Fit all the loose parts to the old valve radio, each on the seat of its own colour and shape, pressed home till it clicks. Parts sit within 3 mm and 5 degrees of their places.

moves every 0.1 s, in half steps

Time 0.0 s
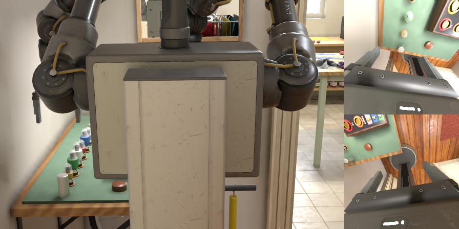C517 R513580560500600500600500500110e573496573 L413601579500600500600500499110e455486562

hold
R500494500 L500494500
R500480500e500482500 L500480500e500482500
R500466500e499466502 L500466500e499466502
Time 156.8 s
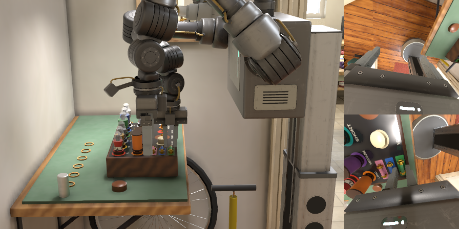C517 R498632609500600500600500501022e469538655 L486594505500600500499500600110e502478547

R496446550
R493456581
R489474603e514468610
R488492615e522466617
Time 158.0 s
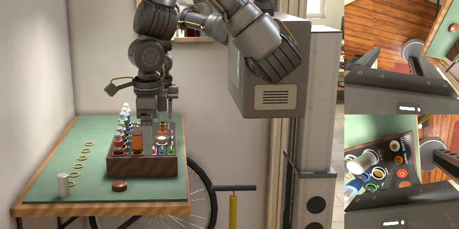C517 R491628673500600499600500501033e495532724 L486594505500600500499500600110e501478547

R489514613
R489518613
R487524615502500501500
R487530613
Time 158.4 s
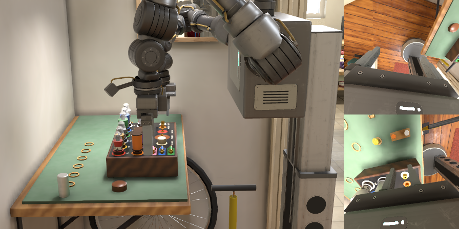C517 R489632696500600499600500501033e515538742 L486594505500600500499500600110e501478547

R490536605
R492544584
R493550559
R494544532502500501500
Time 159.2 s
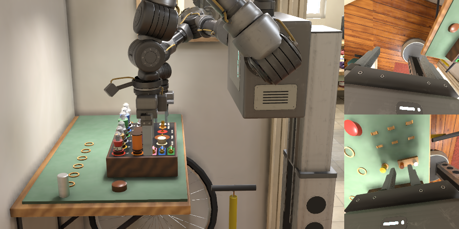C517 R487644712500600500600500501033e526545748 L486594505500600500499500600110e501478547

hold
R500500500
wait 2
R500518500
R502534501
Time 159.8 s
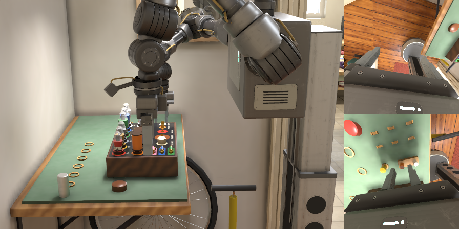C517 R487645712500600500600500501033e526546748 L486594505500600500499500600110e501478547

R502536501
R500528500
R498514499500500500500
R501504498
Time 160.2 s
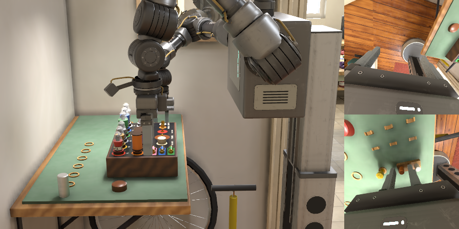C517 R487651713500600500600500501033e524548747 L486594505500600500499500600110e501478547

hold
R501500498500500500467
hold
hold
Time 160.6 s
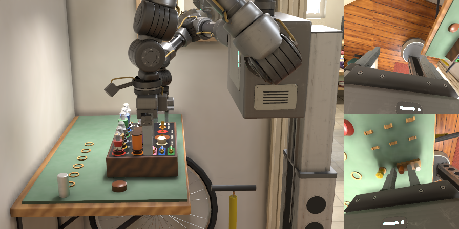C517 R487651712500600500600500501023e524548747 L486594505500600500499500600110e501478547

hold
hold
hold
hold
hold
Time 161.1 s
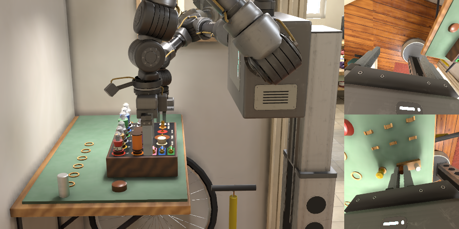C517 R487651712500600500600500501011e524548747 L486594505500600500499500600110e501478547

R500484500
R501464498
R501440485
R503424469
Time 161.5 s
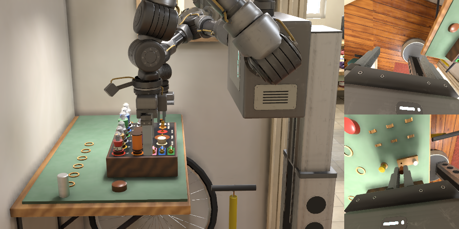C517 R487643711500600500600500501011e526546748 L486594505500600500499500600110e501478547

R502418443
R504422422
R506432406e438456466
R506442400e427454455
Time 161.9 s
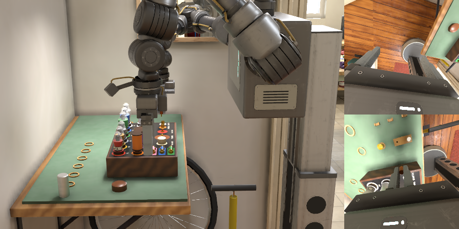C517 R488628695500600501600500501011e519539744 L486594505500600500499500600110e501478547

R508454394498500499500e421456444
R507468398e418450433
R505490414e426464431
R504514438e441490446
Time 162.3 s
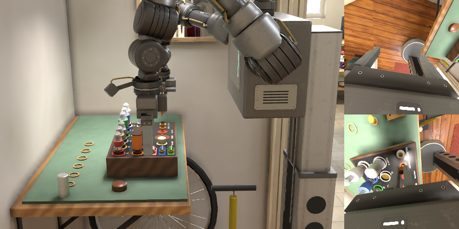C517 R489623676500600500600500501011e502529731 L486594505500600500499500600110e501478547

R503528465
R501526487
R500518500
hold
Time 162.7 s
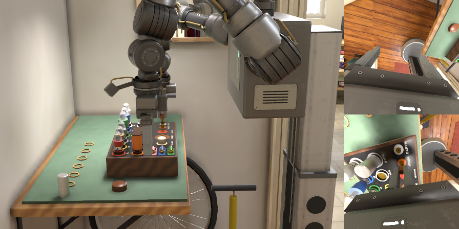C517 R489627673500600500600500500011e497532727 L486594505500600500499500600110e501478547

R502500501
hold
hold
hold
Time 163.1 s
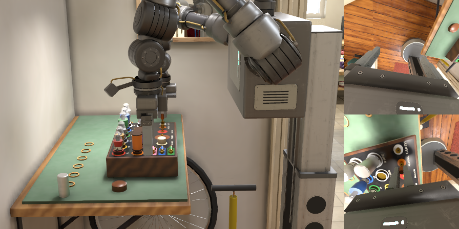C517 R490627673500600500600500501011e498532727 L486594505500600500499500600110e501478547

hold
R500504500
R500508500
R500512500
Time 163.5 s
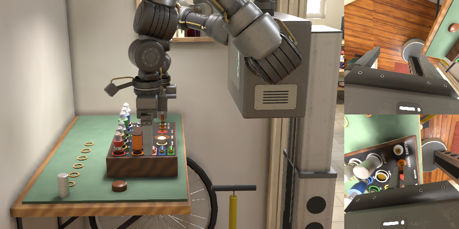C517 R490628673500600500600500501011e497533727 L486594505500600500499500600110e501478547

R500514500
R502516501
R502516501
R500516500
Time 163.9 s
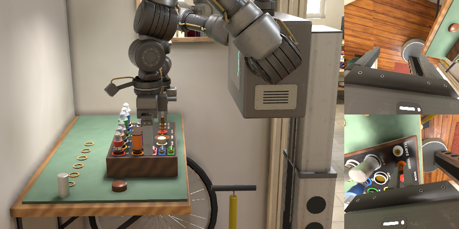C517 R490631673500600500600500501011e497535727 L486594505500600500499500600110e501478547

R500512500
R500510500
R500512500
R500514500
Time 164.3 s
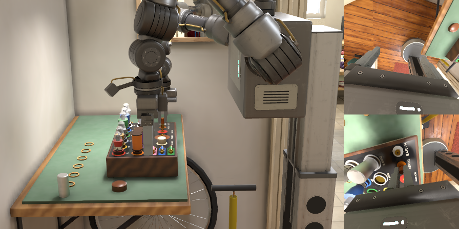C517 R490632673500600500600500501011e497536727 L486594505500600500499500600110e501478547

R500516500
hold
hold
R500500500
R500500500500500500514
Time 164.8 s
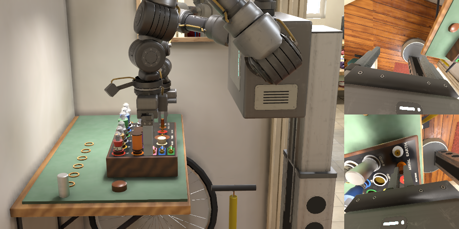C517 R490633673500600500600500501011e496537727 L486594505500600500499500600110e501478547

hold
hold
hold
hold
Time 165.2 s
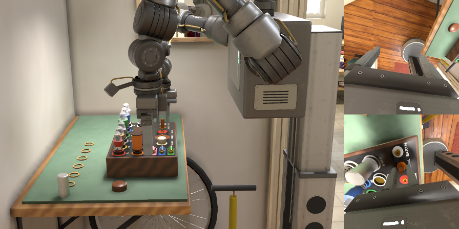C517 R490633673500600500600500501025e496537727 L486594505500600500499500600110e501478547

hold
R500480500
R499460502500500500508
R503446514
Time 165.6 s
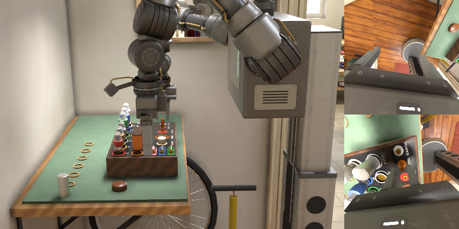C517 R490628673500600500600500501034e497534727 L486594505500600500499500600110e501478547

R508446531
R512470558
R516500583
R518528599e596532575
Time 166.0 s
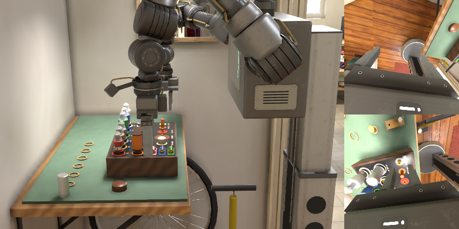C517 R492623686500600500600500501033e509532737 L486594505500600500499500600110e501478547

R518546605e599540567
R519556601
R520560595
R515562578
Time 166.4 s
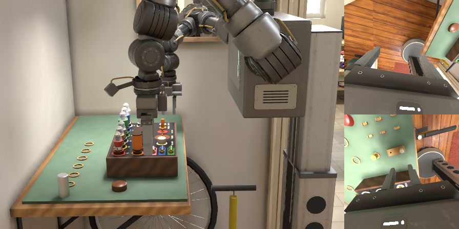C517 R496635706500600499600500500033e529541749 L486594505500600500499500600110e501478547

R512560560
R506548534
R502532511
R500516500500498500500
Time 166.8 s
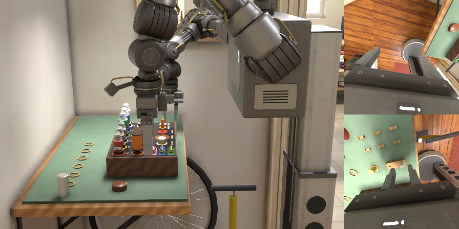C517 R497644712500600500600500501033e534546751 L486594505500600500499500600110e501478547

hold
hold
hold
hold
R500518500
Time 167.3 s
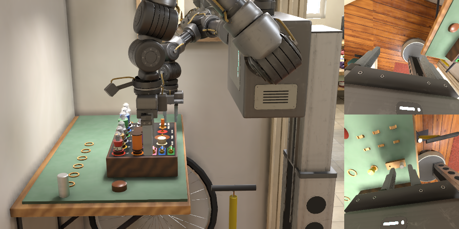C517 R497644712500600500600500501033e534546751 L486594505500600500499500600110e501478547

R501536498502500501500e494522498
R503538499e491526495
R501526498e496518499
R500512500
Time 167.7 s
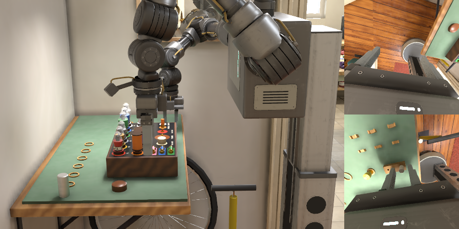C517 R497651712500600500600500501033e533550750 L486594505500600500499500600110e501478547

R500506500
hold
R500500500500500500467
hold
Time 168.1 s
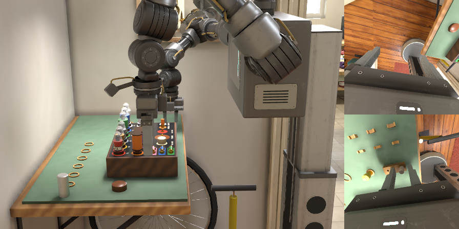C517 R497651712500600500600500501033e532550750 L486594505500600500499500600110e501478547

hold
hold
hold
hold
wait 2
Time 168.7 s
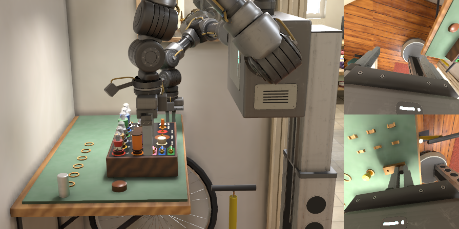C517 R497651712500600500600500501011e533550750 L486594505500600500499500600110e501478547

R501486498
R500470496
R497450486
R494436472
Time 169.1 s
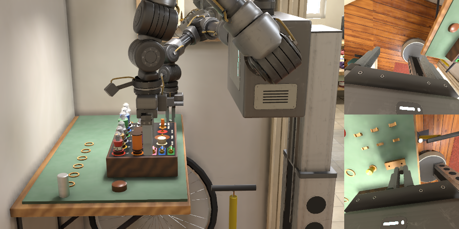C517 R497644711499600500600501501011e533549751 L486594505500600500499500600110e501478547

R487428450
R482428433
R480428424e430460469
R480434422498502499500e428444460
